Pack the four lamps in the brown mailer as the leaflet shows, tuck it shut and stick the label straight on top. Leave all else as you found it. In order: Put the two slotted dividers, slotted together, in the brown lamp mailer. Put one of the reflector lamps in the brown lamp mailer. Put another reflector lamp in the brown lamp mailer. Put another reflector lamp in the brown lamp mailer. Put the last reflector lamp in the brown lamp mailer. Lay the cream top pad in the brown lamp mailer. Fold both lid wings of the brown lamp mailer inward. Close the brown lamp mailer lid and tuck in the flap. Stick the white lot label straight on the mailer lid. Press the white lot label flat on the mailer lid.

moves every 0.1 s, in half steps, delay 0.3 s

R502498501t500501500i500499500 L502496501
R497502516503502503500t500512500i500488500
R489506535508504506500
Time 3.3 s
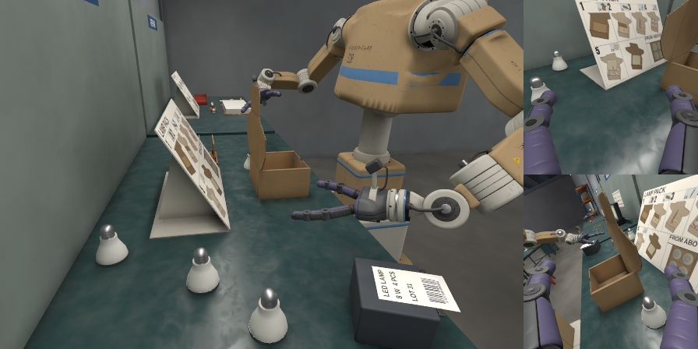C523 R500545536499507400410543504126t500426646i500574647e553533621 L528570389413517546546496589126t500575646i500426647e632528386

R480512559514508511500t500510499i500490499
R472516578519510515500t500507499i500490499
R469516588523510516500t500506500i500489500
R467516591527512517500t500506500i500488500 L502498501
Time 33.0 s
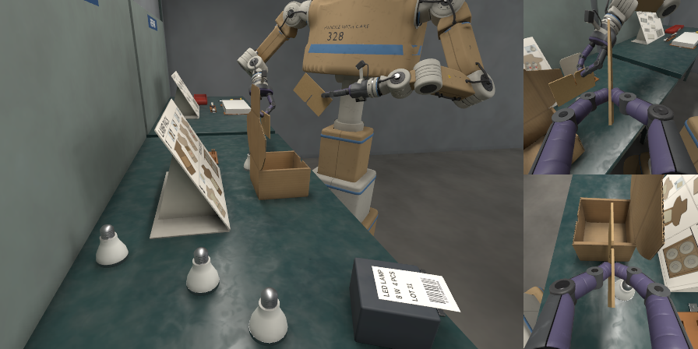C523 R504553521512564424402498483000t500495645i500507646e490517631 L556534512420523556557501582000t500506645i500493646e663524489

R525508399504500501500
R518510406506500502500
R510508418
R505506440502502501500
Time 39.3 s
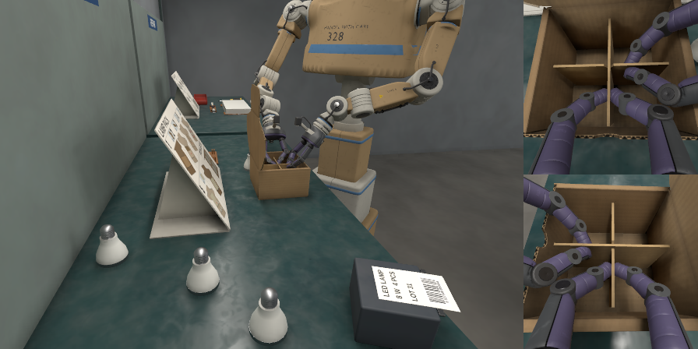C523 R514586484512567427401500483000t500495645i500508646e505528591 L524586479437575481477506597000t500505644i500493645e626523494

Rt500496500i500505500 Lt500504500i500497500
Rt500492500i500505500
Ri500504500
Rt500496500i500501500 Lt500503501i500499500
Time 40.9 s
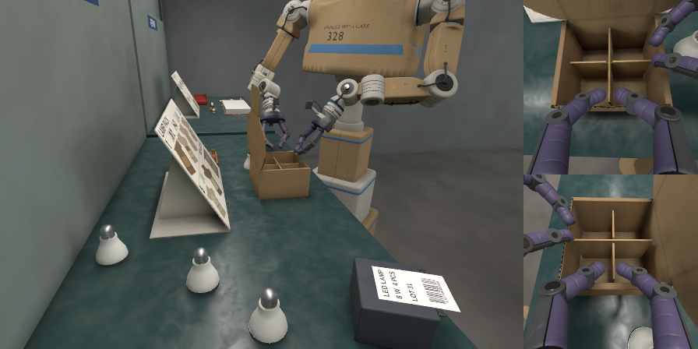C523 R514572496511568428401500485013t500485646i500514647e501528602 L533572481437575481477506597010t500514645i500487646e636524491

R450510583508534499500
R442522577506536499500
R443528567504536501500
R457526550502528501500
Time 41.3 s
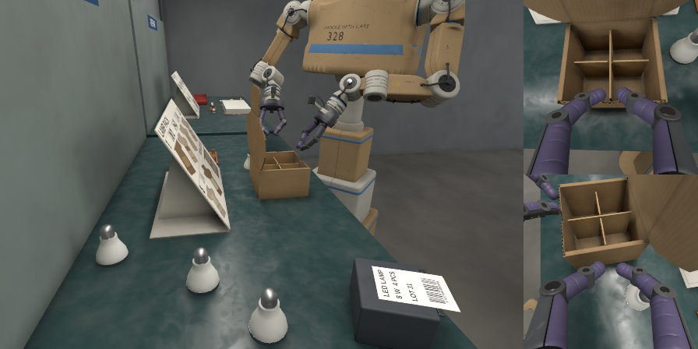C523 R508567513497573432400500505012t500485646i500514647e499527615 L534570481437575481477506597011t500514646i500487646e637525491

R472520534499522502500
R487510515499514502500
R498502506
hold
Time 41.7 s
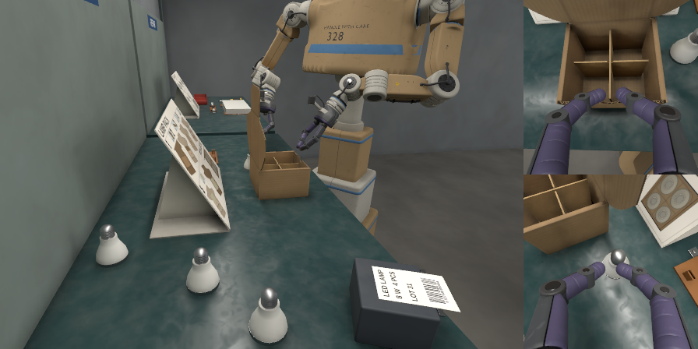C523 R497573526482575436404500527012t500485646i500514647e501526630 L534570482437576481477506597011t500514646i500487646e637525491

hold
R499510489t500488500i500512500
R493524477t500485500i500516500
R491530470e499510466
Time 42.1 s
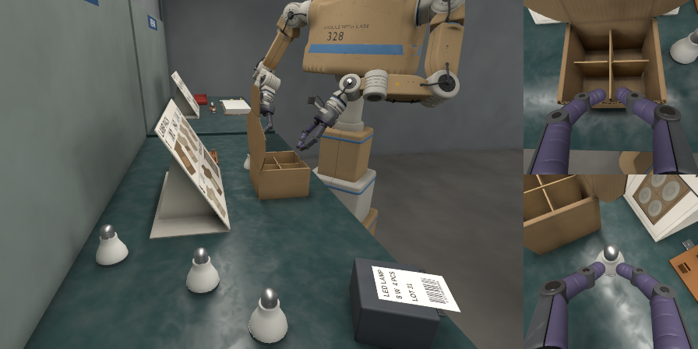C523 R496574527479574436405500531012t500485646i500514647e503526632 L534570481437576481477505597011t500514646i500487646e637525491

R494528472i500507500
R495526475t500498500
R495522478
R495520481
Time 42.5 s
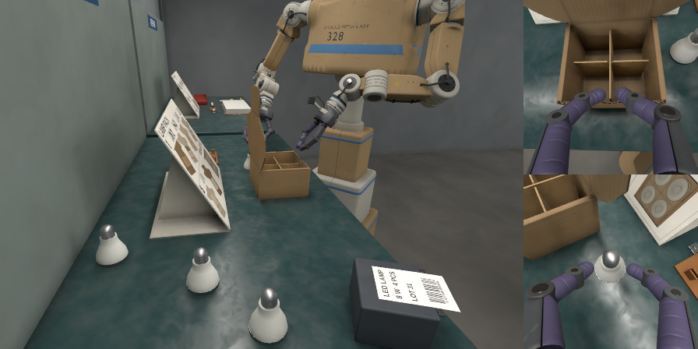C523 R494579522479574436405500531041t500471646i500528647e503528628 L534570481437576481477506597011t500514646i500487646e637525491

R495518483
R500510490
hold
R502498501
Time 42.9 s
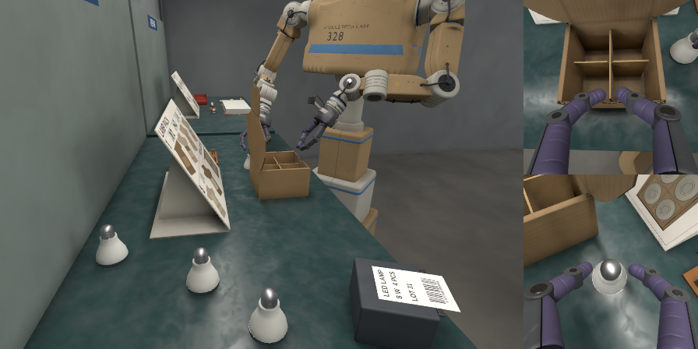C523 R493585517479574436405500531043t500470646i500529647e504529622 L534570481437576481477506597011t500514646i500487646e637525491

hold
Rt500505500i500495500
hold
Rt500505500i500495500
Rt500505500i500495500
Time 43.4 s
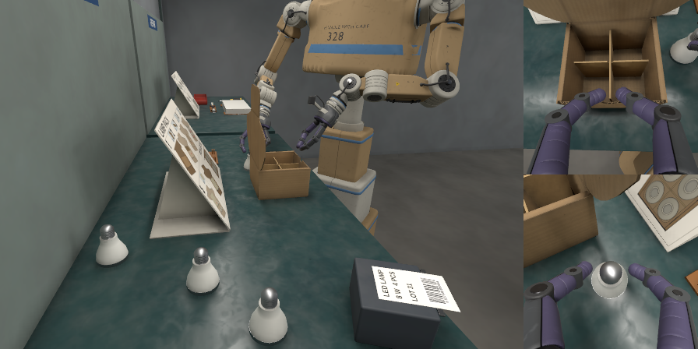C523 R492586516479574436405500531042t500470646i500529647e505530621 L534570481437576481477506597011t500514646i500487646e637525491

Rt500504500i500495500
Rt500504500i500495500
Rt500504500i500495500
Rt500504500i500495500
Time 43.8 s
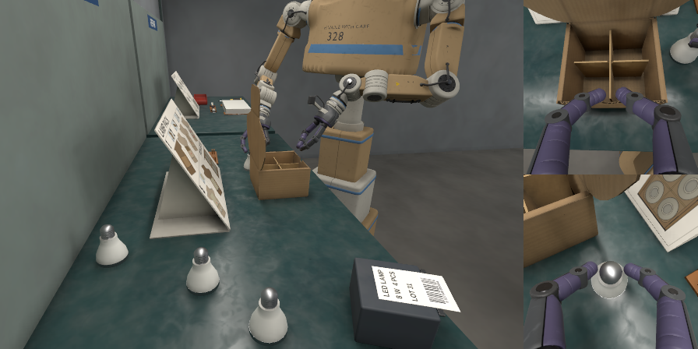C523 R492586517479574436405500531029t500477646i500523647e505530621 L534570481437576481477505597011t500514646i500487646e637525491

Rt500501500i500498499
Rt500506498i500490496
Rt500511495i500482492
Rt500515494i500477490
Ri500479491
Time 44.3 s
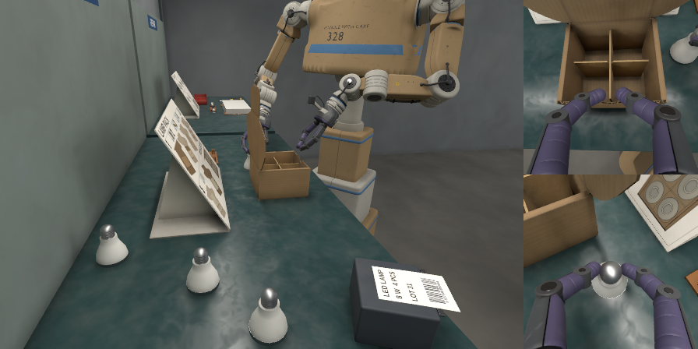C523 R492586517479574436405500531023t500480646i500519647e505530621 L534570481437576481477505597011t500514646i500487646e637525491

hold
Ri500480492
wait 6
R502472501 L519484502498504506500
R505446504 L537474502497510510500e552498483
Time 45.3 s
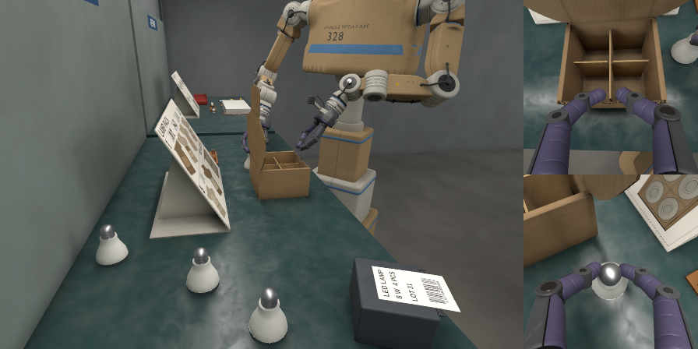C523 R492586517479574436405500531018t500482645i500516646e505530621 L534570481437576481477505597011t500514646i500487646e637525491

R519428508 L563480502497516516500e585496479
R535424508503504500500 L578494502498522519500e606492484
R549422491503506500500 L584506504496524517500e612486493
R552418468501508498500 L583510503497524516500e603480497
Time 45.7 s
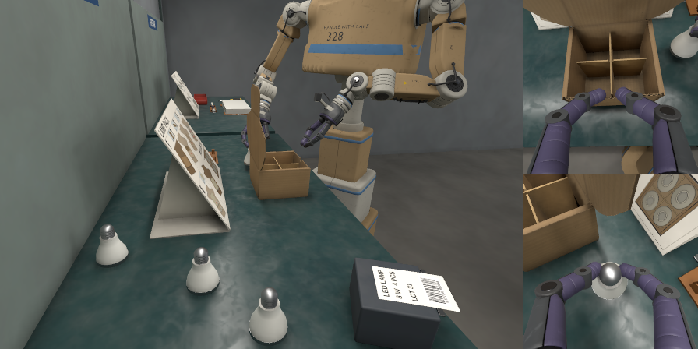C523 R493579517479574436405500531018t500482645i500516646e504529621 L539566482433572483481506598011t500514646i500487646e642525489

R547426443500510500500 L571504501498520512500e580476493
R538436425500510500500 L552494499499516507500
R528452412500508500500 L527494499
R523466402500506500500
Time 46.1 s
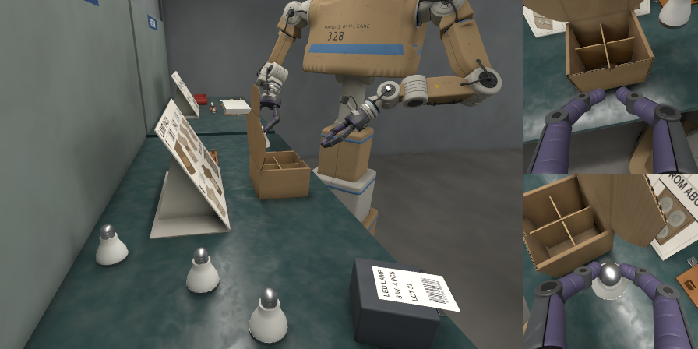C523 R502563513477575438407500536018t500482645i500516646e507531617 L556568482423563493497506600011t500514646i500487646e665522487

R515482399500506500500
R513494399498504499500
R510506400497504500500e502458406
R505516406e506456414 L500496503
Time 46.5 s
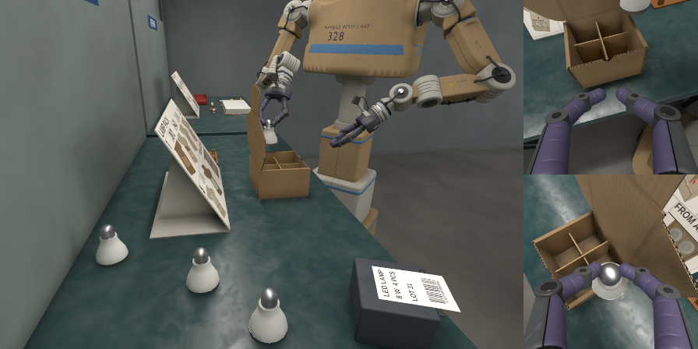C523 R507554493473575440409500541018t500482645i500516646e507530594 L561567482421562497502507600011t500514646i500487646e672519486

R501518423497502500500
R501516442
R502508473
R501502496
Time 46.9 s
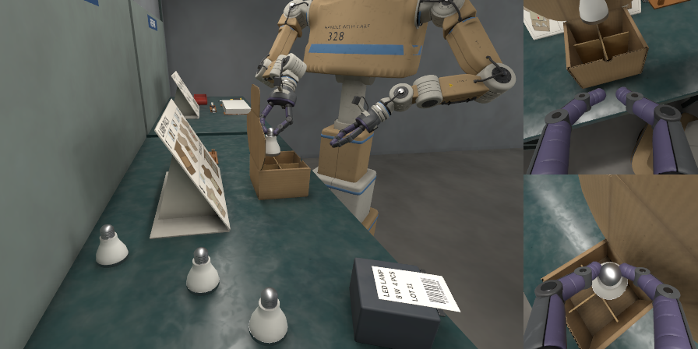C523 R508557471470575441410499544018t500482645i500516646e508521574 L561567482421562497502507600011t500514646i500487646e672519486

Rt500515494i500481493
hold
hold
R499498502
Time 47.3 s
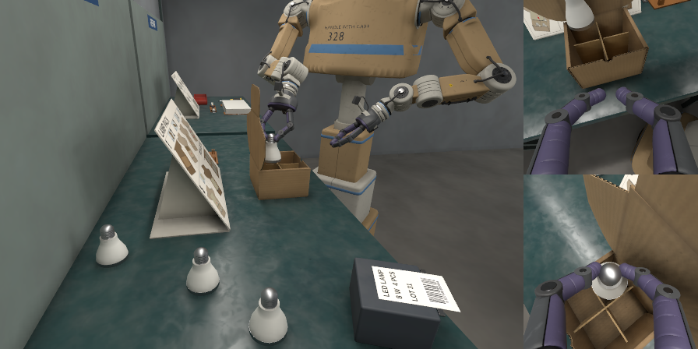C523 R509559466470574440410499544018t500482645i500516646e510518567 L561567482421562497502507600011t500514646i500487646e672519486

L499498502
L497498503
hold
hold
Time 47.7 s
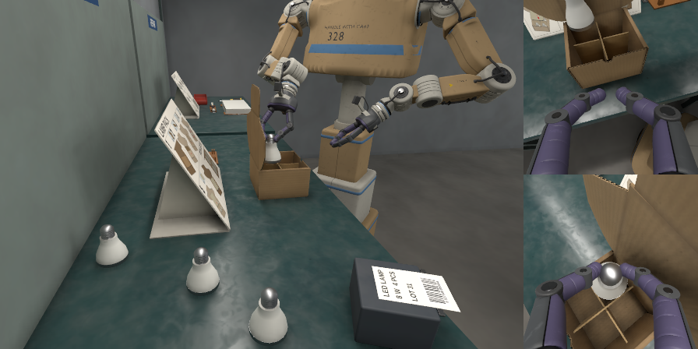C523 R508559466470574440410500544018t500482645i500517646e510518567 L561567482421562497502507600011t500514646i500487646e672519486

hold
R499502504492500504500
R501508506485500506500
R499524507488500505500
R499538504492500504500
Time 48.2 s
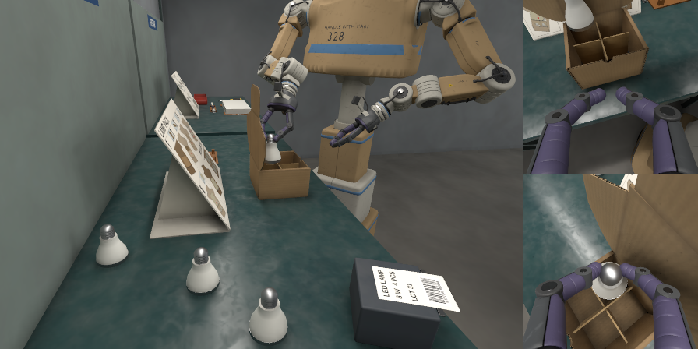C523 R508559466470574440410500544018t500482645i500517646e510518567 L560567482421562497502507600011t500514646i500487646e672519486

R500548503
R500552503
R499556504
R499554504e517500488
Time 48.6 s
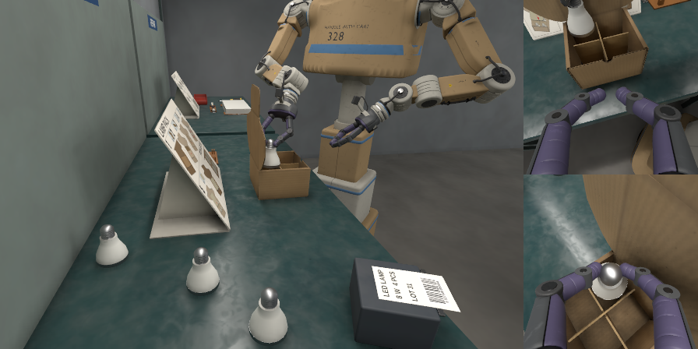C523 R508564466468568434410500544018t500482645i500517646e508519570 L560567482421562497502507600011t500514646i500487646e672519486

R500548503
R499540502
R500536503
R499530504
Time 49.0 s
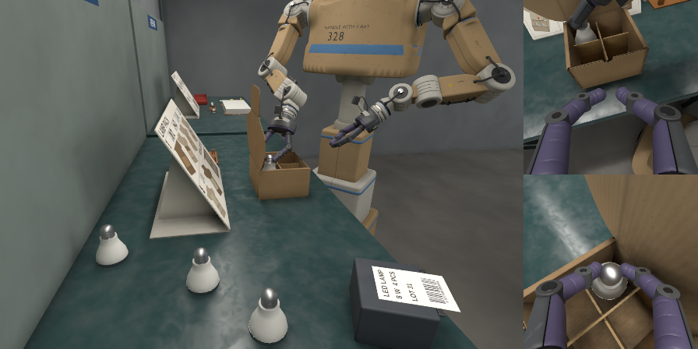C523 R508577466467568434410500544018t500482645i500517646e512520569 L560567482421562497502507600011t500514646i500487646e672519486

R501516506
hold
R499500504
R499500504
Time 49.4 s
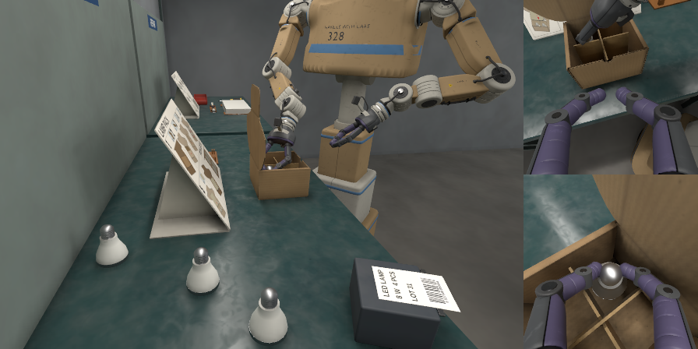C523 R508585465468568434410500544018t500482645i500517646e516520567 L560567482421562497502507600011t500514646i500487646e672519486

hold
hold
R500496503
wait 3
Rt500512495i500482493
Rt500505498i500492498
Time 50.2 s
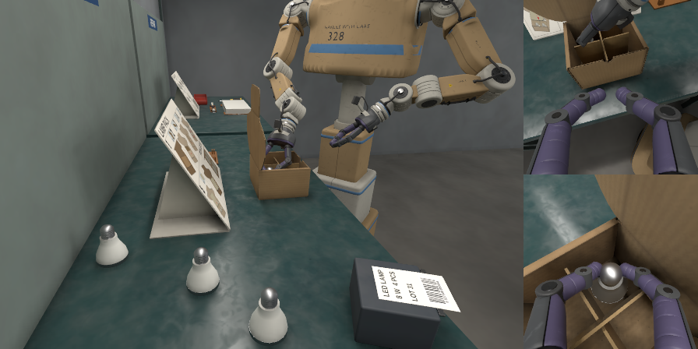C523 R508585465468568434410500544018t500482645i500517646e516520566 L560567482421562497502507600011t500514646i500487646e672519486

Rt500499500i500501500
Rt500497500i500503500
Rt500497500i500504500
hold
Rt500498500
hold
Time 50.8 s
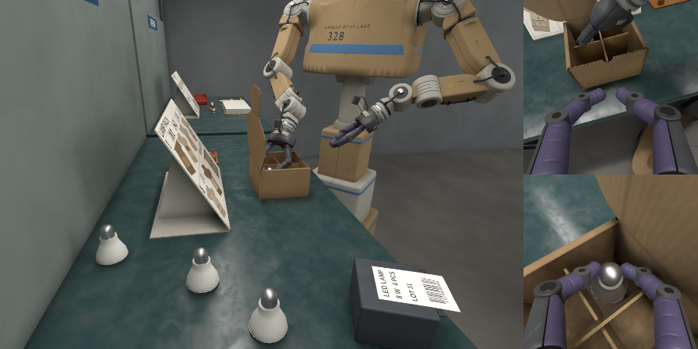C523 R508585465468568434410500544022t500480645i500519647e516520566 L560567482421562497502507600011t500514646i500487646e672519486

hold
hold
hold
R501484506
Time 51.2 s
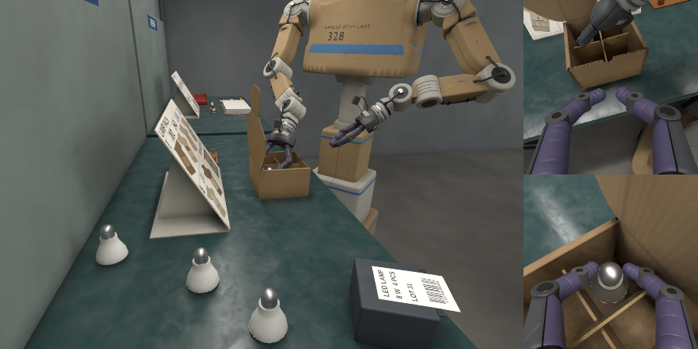C523 R508585465468568434410500544028t500478645i500522647e516520567 L560567482421562497502507600011t500514646i500487646e672519486

R501466508
R505448519i500501500
R513434534
R519428552500502500500e458506538
R521424563499506502500t500499501e455502536
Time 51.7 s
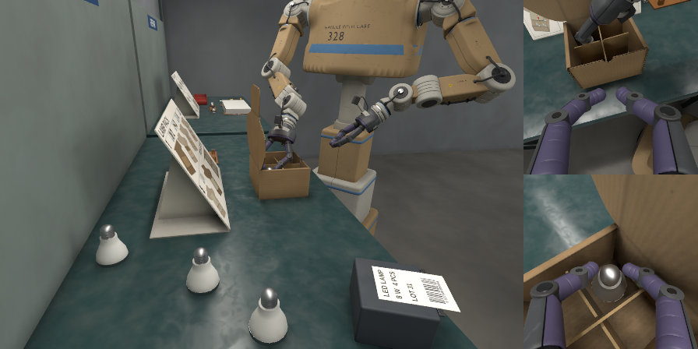C523 R509581466468568434410500544028t500478645i500522647e514520568 L560567482421562497502507600011t500514646i500487646e672519486

R516434575497510503500e453494532
R510446583496512502500e445480520
R499468574496514502500
R490488559495516503500
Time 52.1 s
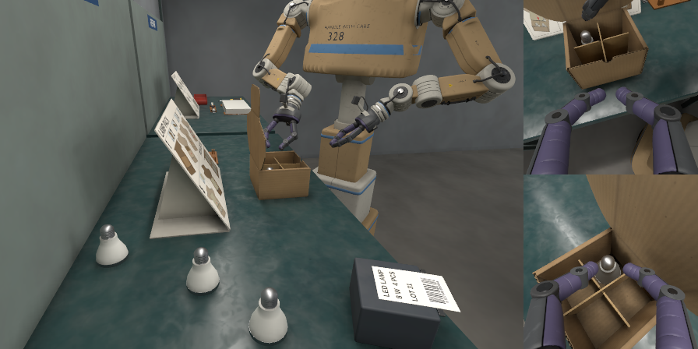C523 R513566478466567434411500546029t500477646i500523647e506522576 L560567482421562497502506600011t500514646i500487646e672519486

R491496536497512503500
R495498516
hold
hold
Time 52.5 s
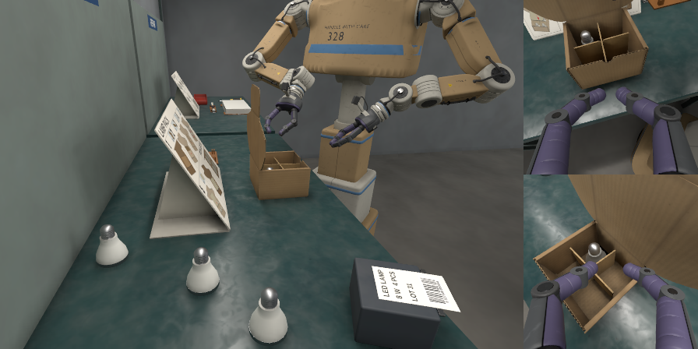C523 R512560492458564435416500554030t500476646i500523647e494515579 L560567482421562497502507600011t500514646i500487646e672519486

hold
hold
R499498504
hold
R499498504
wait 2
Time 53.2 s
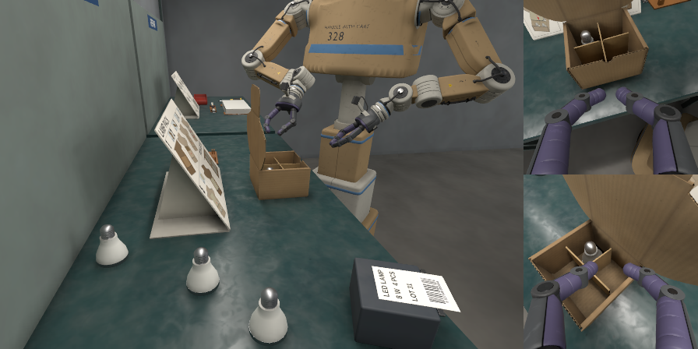C523 R512561492457564436417500555030t500476646i500523647e493514578 L560567482421562497502507600011t500514646i500487646e672519486

hold
B500502497
B501506492
B501510485
B501515477
B502520470
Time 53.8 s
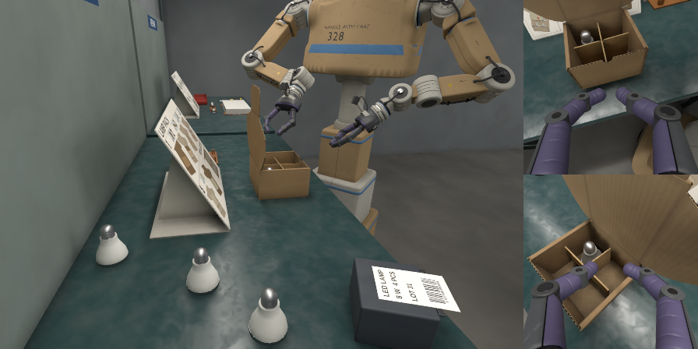C523 R511561493457564436417500556030t500476646i500523647e493514578 L560567482421562498502507600011t500514646i500487646e672519485

B503525464
B504529458
B504534451
B505537445
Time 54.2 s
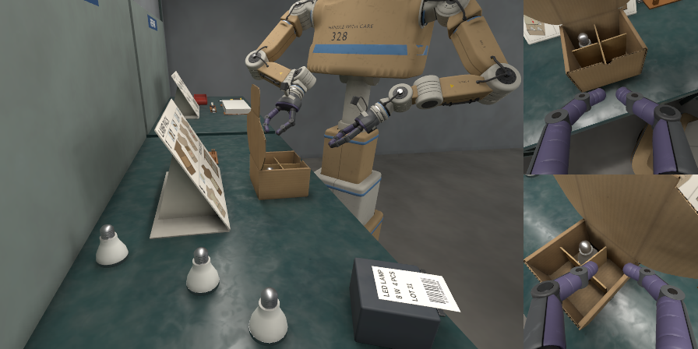C523 R511561494453564439421500561030t500476646i500523647e498514580 L559567481421562502508507599011t500514646i500487646e671519477

B506541440
B507545434
B507548429
B507549427
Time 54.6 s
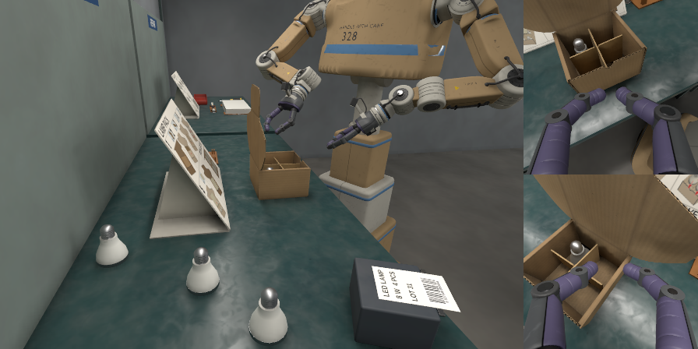C523 R511561497445564446430500571030t500476646i500523647e510514585 L556567477422562513522507597011t500514646i500487646e666519458

B508552424
B509555419
B509555419
B509558415
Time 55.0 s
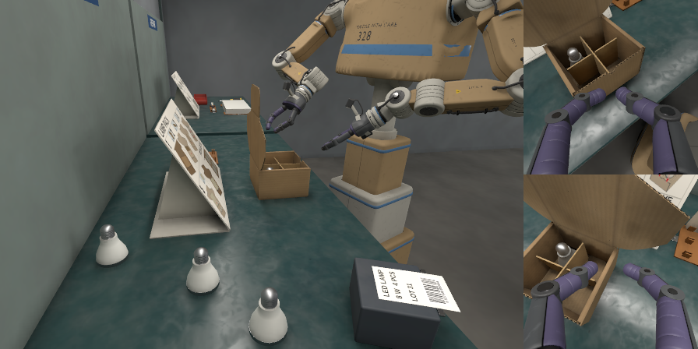C523 R511561502436564459446500584030t500476646i500523647e528514588 L552567473427562529541507591011t500514646i500487646e655519432

B509558414
B509557415
B510558415
B510558414
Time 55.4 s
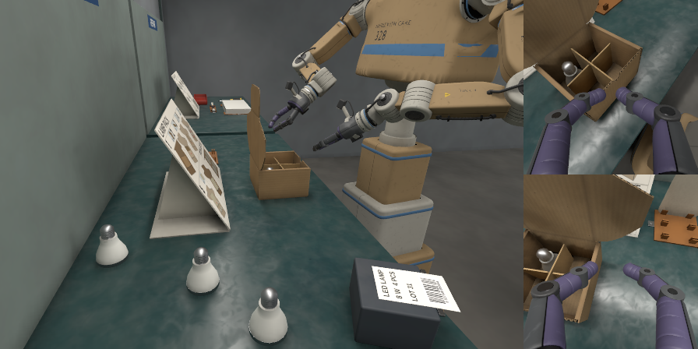C523 R513561508427564476468500595030t500476646i500523647e550514587 L545567469436562546562507578011t500514646i500487646e635519404

B509557416
B509556417
B509554421
B508553422
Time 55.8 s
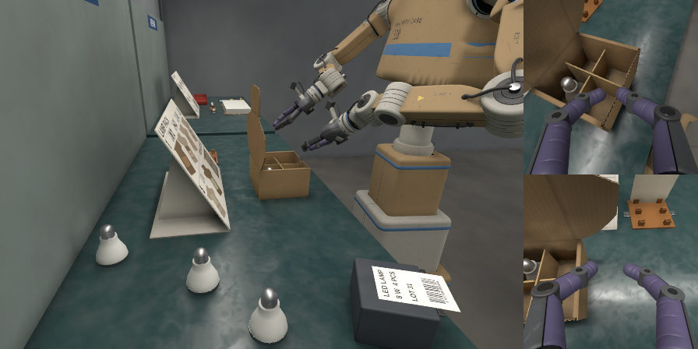C523 R516561512424564495493500600030t500476646i500523647e572514580 L537567467450562561580507560011t500514646i500487646e608519382

B507549427
B507546431
B507544436
B506540441
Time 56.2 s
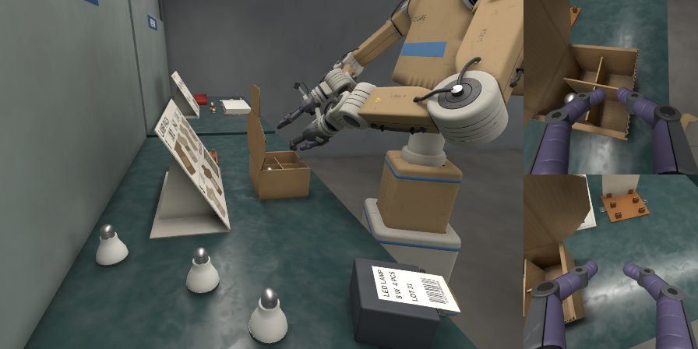C523 R519561516424564513517500599030t500476646i500523647e590514568 L529567468466562571592507539011t500514646i500487646e578519367

B505536447
B504534451
B503528458
B503525464
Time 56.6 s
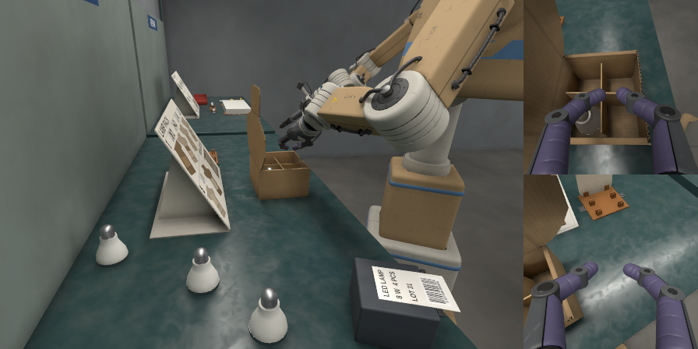C523 R523561519428564527535500594030t500476646i500523647e602514557 L523567469480562576598506521011t500514646i500487646e552519361

B502520471
B502515478
B501510485
B500505492
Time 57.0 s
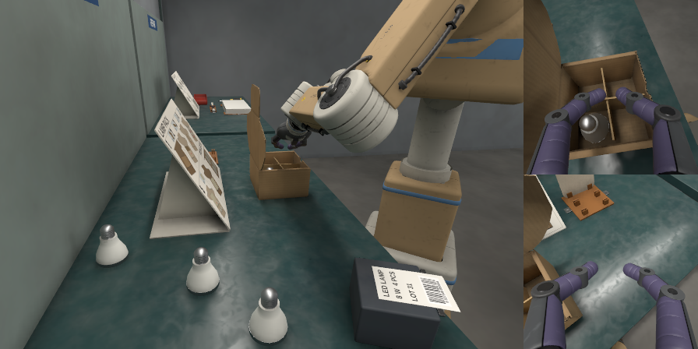C523 R526561520432564536547500588030t500476646i500523647e609514547 L520567471490562578599507508011t500514646i500487646e535519360

hold
hold
hold
hold
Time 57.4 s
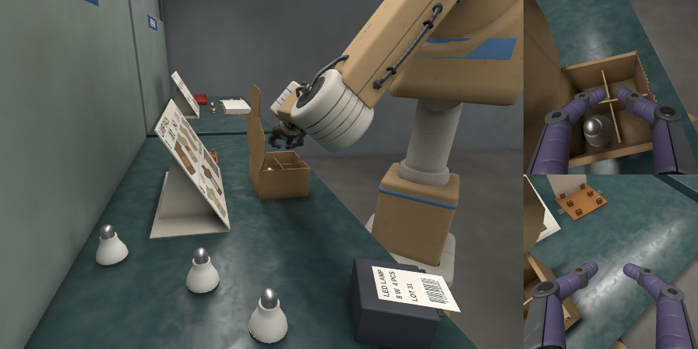C523 R527561521434564540552500586030t500476646i500523647e612514544 L519567472494562578600506503011t500514646i500487646e528519360

L510502472507498501500t500507500i500492500
L518510440516496503500t500514500i500485500
L526514415523494503500
L528518399529492503500
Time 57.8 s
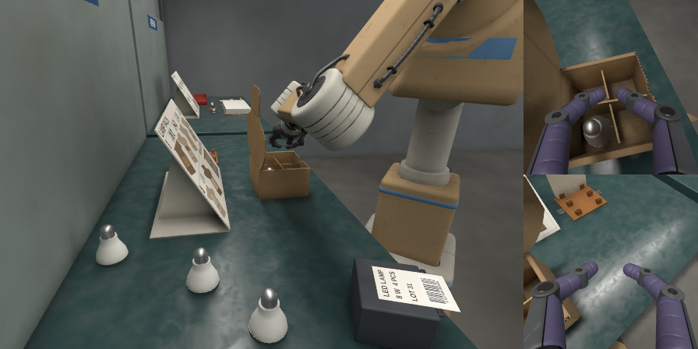C523 R527561521434564540552500586030t500476646i500523647e611514544 L519567472494562578600507503011t500514646i500487646e528519360

L527518391530490504500i500497500
L523518392531486507500
L520518390531482507500
L515516391531478507500
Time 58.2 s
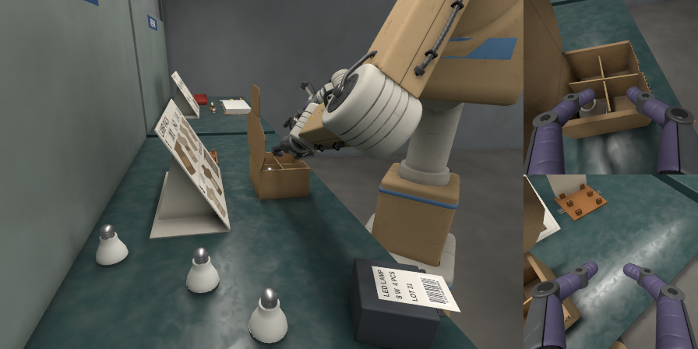C523 R527561521434564540552500586030t500476646i500523647e611514544 L523570455490549586599506508038t500528646i500473646e538516342

L507514400529474508500
L499512409526470509500
L488508420521468506500
L474504427515464504500
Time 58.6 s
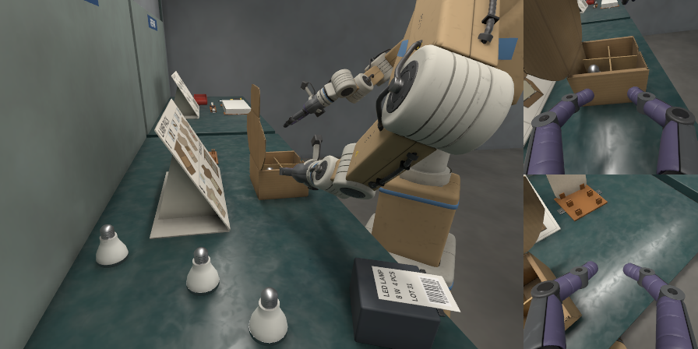C523 R527561521434564540552500586030t500476646i500523647e612514544 L526573432478530593598506521039t500528646i500472646e550510330

L460498439509462502500e546514507
L448496450506460499500e535512508
L435494460500460497500e523510506
L427492466495460493500e510504503
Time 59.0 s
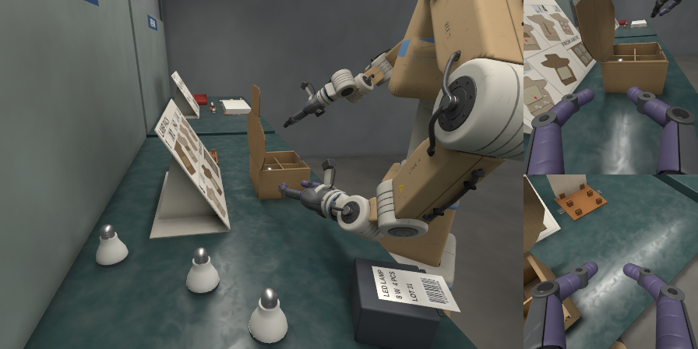C523 R527561521434564540552500586030t500476646i500523647e612514543 L522575415457515589590506543039t500528646i500472646e564512328

L417490468492462488500
L413490470489464486500
L406490470488466483500
L405490471488470480500
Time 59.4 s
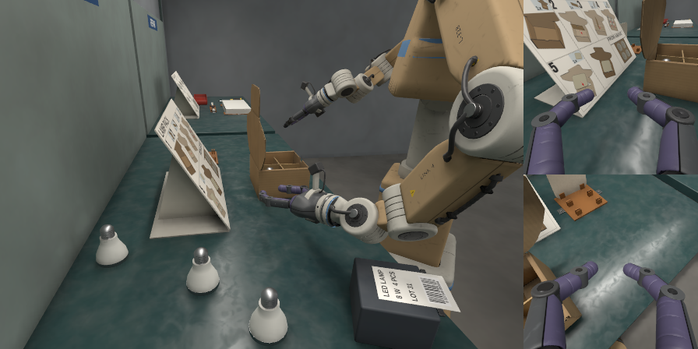C523 R527561521434564540552500586030t500476646i500523647e612514543 L507575405434516574575504566039t500528646i500472646e568514329

L400490470486472476500
L401492466485474475500
L398492463486476473500
L400494462489480473500
